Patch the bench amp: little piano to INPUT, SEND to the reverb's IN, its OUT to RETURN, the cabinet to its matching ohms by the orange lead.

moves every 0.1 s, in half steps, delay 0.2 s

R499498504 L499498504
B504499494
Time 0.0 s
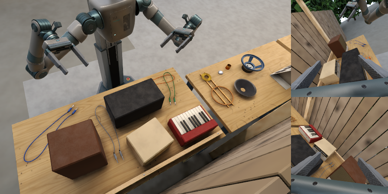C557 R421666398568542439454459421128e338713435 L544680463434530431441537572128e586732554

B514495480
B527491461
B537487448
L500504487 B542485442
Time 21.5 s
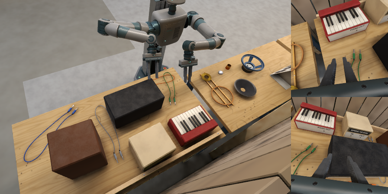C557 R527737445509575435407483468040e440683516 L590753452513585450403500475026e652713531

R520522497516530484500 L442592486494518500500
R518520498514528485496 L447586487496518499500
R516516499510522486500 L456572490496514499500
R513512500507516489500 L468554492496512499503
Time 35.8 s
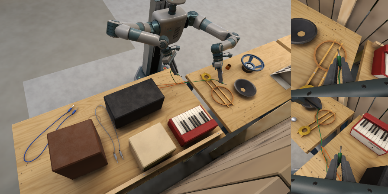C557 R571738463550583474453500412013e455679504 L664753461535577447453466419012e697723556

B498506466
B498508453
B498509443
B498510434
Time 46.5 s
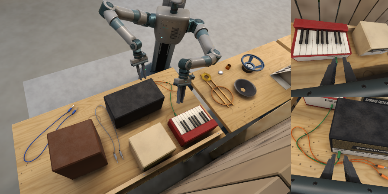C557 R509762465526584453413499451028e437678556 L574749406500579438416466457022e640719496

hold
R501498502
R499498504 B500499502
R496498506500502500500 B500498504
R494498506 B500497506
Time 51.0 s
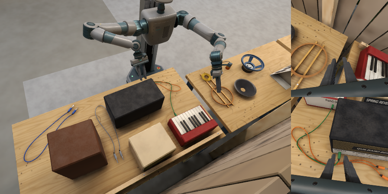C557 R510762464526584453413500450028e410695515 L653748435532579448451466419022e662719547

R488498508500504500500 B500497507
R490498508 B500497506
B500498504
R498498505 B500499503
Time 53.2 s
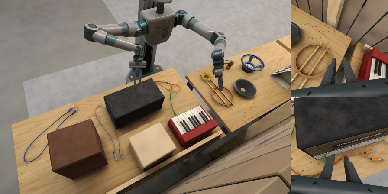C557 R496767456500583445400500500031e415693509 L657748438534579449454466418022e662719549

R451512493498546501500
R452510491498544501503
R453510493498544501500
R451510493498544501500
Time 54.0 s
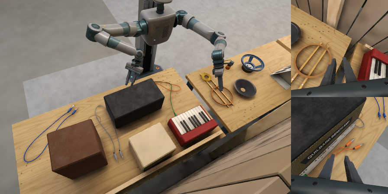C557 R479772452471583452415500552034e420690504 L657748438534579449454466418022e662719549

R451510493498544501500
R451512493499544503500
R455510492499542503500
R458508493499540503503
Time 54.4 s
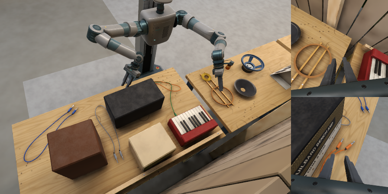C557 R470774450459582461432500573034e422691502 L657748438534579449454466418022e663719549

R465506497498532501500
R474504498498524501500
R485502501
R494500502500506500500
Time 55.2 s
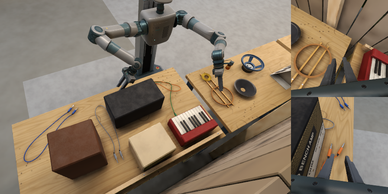C557 R462776449449582473454500589037e424691501 L657748438534579449454466418022e663719549

R484510495
R468522486
R453536480
R452540478
R463544483
R475542489
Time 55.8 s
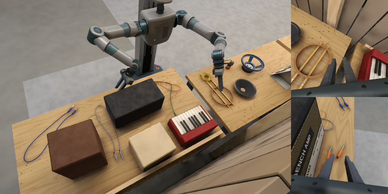C557 R456781446449582473454500589037e420696502 L657748438534579449454466418022e662719549

R488530496
R494518500
R499506503
hold
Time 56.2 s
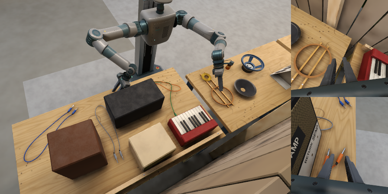C557 R452788443449582473454500589037e419699502 L657748438534579449454466418022e663719549

hold
R501496502501500502463
hold
hold
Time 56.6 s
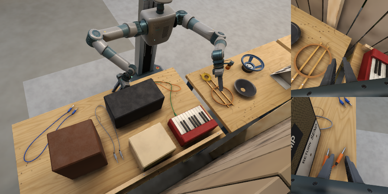C557 R452789444449582473454500589037e419699502 L657748438534579449454466418022e663719549

hold
R501496504
R501484504
R501470504
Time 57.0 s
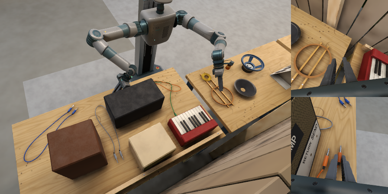C557 R452789443449582474454500589013e419699501 L657748438534579449454466418022e663719549

R501458502e492492509
R501456502e494496506
R501468504e497496503
Re502494499
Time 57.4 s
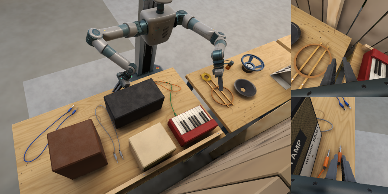C557 R452783443449582473453500589013e418698503 L657748438534579449454466418022e663719549

R501492502
R501496502
hold
hold
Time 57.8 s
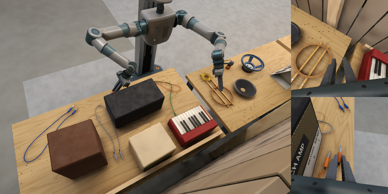C557 R452781443449582474454500589013e418697503 L657748438534579449454466418022e663719549

R500468506
R501438510500496500500
R511404509500490500500
R523388505500486500500
R539378497498478501500
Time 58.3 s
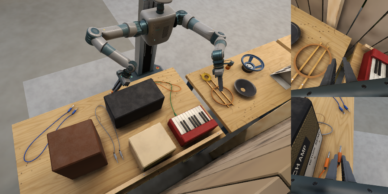C557 R452775444449582473452500588013e416695506 L657748438534579449454466418022e663719549

R554376490498472501500
R561378486500468500500e526442508
R564382482500466500500e530444507
R569398480500462500500e530452502
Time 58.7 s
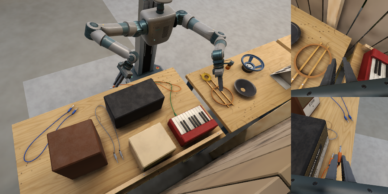C557 R459755443454582465441500580013e418686509 L657748438534579449454466418022e663719549

R578420480498458501500
R583448478498456501500
R585474477500456500500
R587490476500454500500
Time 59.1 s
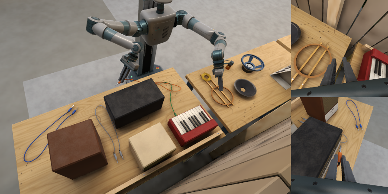C557 R471738439462582456424500565013e423678510 L657748438534579449454466418022e663719549

R587496476499454498500
R587496476499454498500
R585496477499454498500
R585498477500454500500
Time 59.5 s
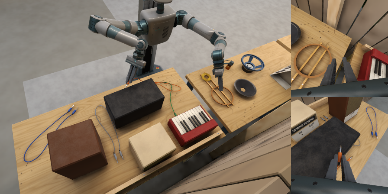C557 R487736435476582448409499541013e427675508 L657748438534579449454466418022e662719549

R585498477500454500500
R587498476499454498500e521508476
R585498475499454498500
R585500475499454498500
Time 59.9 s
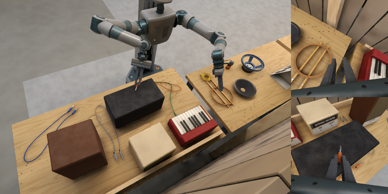C557 R503736429493582443401499511013e431675504 L657748438534579449454466418022e663719549

R581506476497456499500
R571520478497462499500
R554538479499472498500
R532544483499484498500
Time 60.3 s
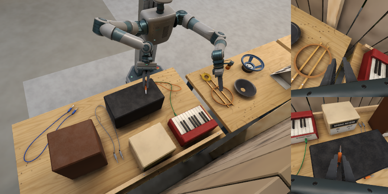C557 R516737425507582443401500488013e435676500 L657748438534579449454466418022e663719549

R515542488
R505526496
R501510502500500500521
hold
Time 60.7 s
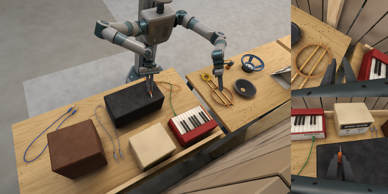C557 R522745422513582444402500478013e437679497 L657748438534579449454466418022e663719549

hold
hold
hold
hold
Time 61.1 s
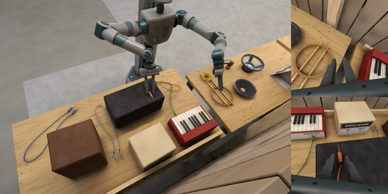C557 R522746422513582444402500478034e437679497 L657748438534579449454466418022e663719549

hold
hold
hold
hold
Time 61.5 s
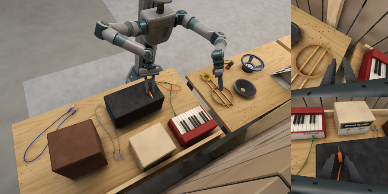C557 R522746422513582444402500478034e437679497 L657748438534579449454466418022e663719549

hold
hold
hold
hold
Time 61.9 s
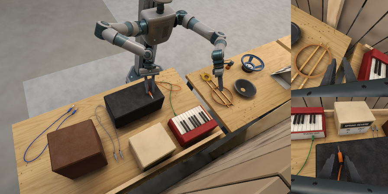C557 R522746422513582444402500478034e437679497 L657748438534579449454466418022e663719549

hold
hold
R498474507
R496450512e499490509
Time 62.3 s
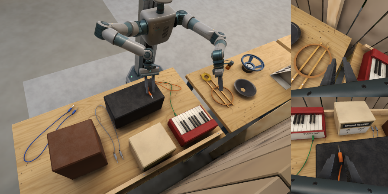C557 R522746422513582444402500478034e437679497 L657748438534579449454466418022e663719549

R484432520498504501500e493486515
R469434526498512501503
R441454533500524500500
R416476539500536500500
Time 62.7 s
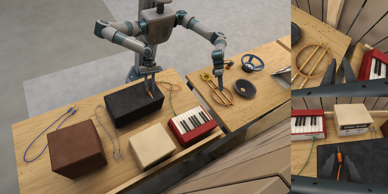C557 R520738424512582443402500479034e435677500 L657748438534579449454466418022e663719549

R399492543500542500500
R394496543500544500500
R392498543501546502500e459514527
R392498543501546502503e462518524
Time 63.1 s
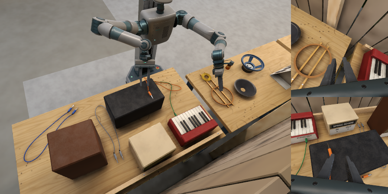C557 R505734430500581442400500500037e427677507 L657748438534579449454466418022e662719549

R393498545501546502500e462522524
R393500545500546500500
R392512543500546500500
R396530542501546502500
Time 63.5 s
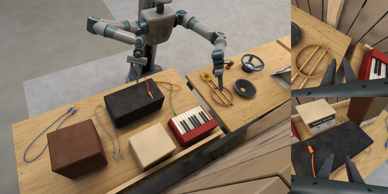C557 R484734438483581444405501530040e418682512 L657748438534579449454466418022e663719549

R416562533501538502500
R441594525501526502503
R467616515501514502500e483562482
R486626509
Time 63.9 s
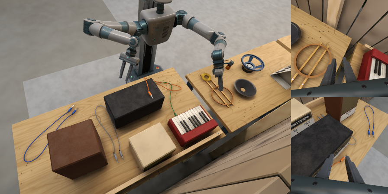C557 R470741443472582449413501550040e411690514 L657748438534579449454466418022e662719549

R498626505
R501622504
R501602504
R501578504
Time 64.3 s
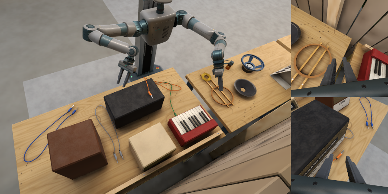C557 R467766444469581451415500553043e410699510 L657748438534579449454466418022e663719549

R501544502
hold
hold
hold
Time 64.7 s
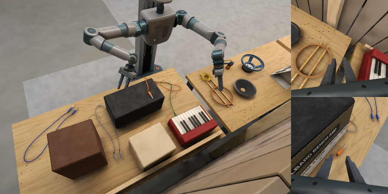C557 R467776444469581451415500553043e411702508 L657748438534579449454466418022e663719549

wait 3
R501496502
hold
hold
R490508489
R479522476500502500497
R471536464
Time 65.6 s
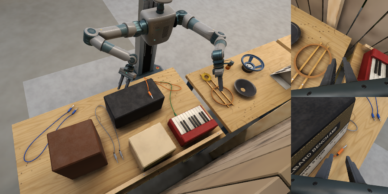C557 R467776444469581451415500553043e411702509 L657748438534579449454466418022e663719549

R470542462
R476542468
R484540478
R493530492
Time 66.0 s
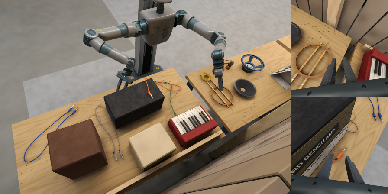C557 R462783437469582451416500554040e410705508 L657748438534579449454466418022e663719549

R497518499
R501506502
hold
hold
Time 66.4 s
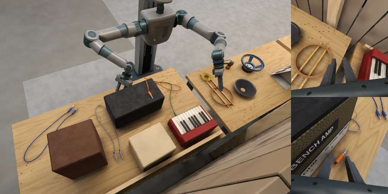C557 R461788435469582451416500554040e411706507 L657748438534579449454466418022e663719549

R501498502500500500460
hold
hold
hold
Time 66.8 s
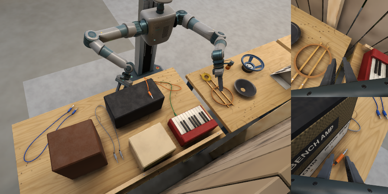C557 R461788435469582451416500554013e411706507 L657748438534579449454466418022e663719549

R499496504
R496486508
R494472513
R493458517e482512517
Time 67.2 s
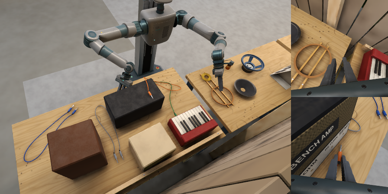C557 R461788435469582451416500554012e410707507 L657748438534579449454466418022e663719549

R494454519
R496466514500500500500
hold
hold
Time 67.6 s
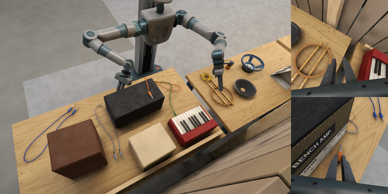C557 R459782438469582451416500554012e407709511 L657748438534579449454466418022e663719549

hold
hold
R496468508
R496436512
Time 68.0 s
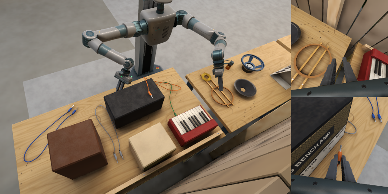C557 R459781438469582451416500554012e407709511 L657748438534579449454466418022e663719549

R496402512
R496382512
R497370510
R500364506
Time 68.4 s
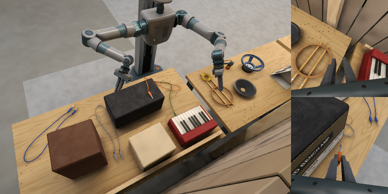C557 R459770439470582451415501553012e405708514 L657748438534579449454466418022e663719549

R512366498500496500500
R526372489500490500500e529424498
R558400472500478500500e540424488
R585432458500466500500
